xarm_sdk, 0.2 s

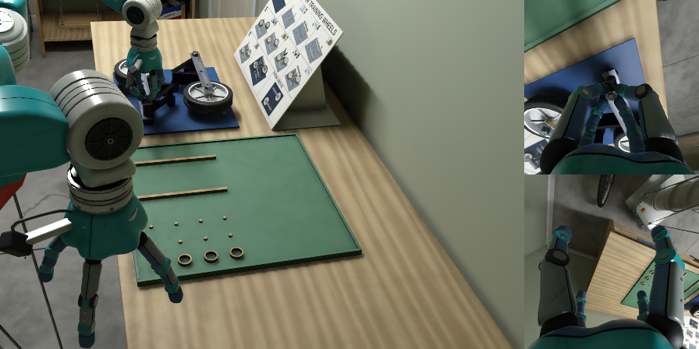R 460 -210 1175, -1 0 -100, -7 100 0, 126, tips 0 -73 123, 72 0 123, 0 72 123, -72 0 123. L 213 560 940, 0 0 -100, -65 -76 0, 18, tips 0 15 123, 14 0 124, 0 -16 124, -14 0 124. Base. Camera 666 -617 1677, -10 79 -61, 98 19 9
right.set_servo_cartesian([459.8, -210.5, 1174.6, -179.9, -0.3, -176.0])
right.set_gripper_position(850)
right.move_thumb(0.0, -72.6, 123.2)
right.move_index(72.4, 0.0, 123.3)
right.move_middle(0.0, 72.4, 123.3)
right.move_ring(-72.4, 0.0, 123.3)
left.set_servo_cartesian([212.6, 560.0, 940.2, -180.0, 0.0, -40.4])
left.set_gripper_position(120)
left.move_thumb(0.0, 14.7, 123.1)
left.move_index(13.6, 0.0, 124.2)
left.move_middle(0.0, -16.5, 123.6)
left.move_ring(-14.0, 0.0, 123.9)
base.move(0.0, 0.0, 0.0)

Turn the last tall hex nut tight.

left.set_servo_cartesian([212.9, 560.0, 939.3, -180.0, 0.1, -40.9])
left.set_gripper_position(0)
left.move_thumb(0.0, -11.3, 107.0)
left.move_index(-18.6, 0.0, 98.0)
left.move_middle(0.0, 18.4, 98.0)
left.move_ring(19.8, 0.0, 97.4)
base.move(0.0, 0.1, 0.0)
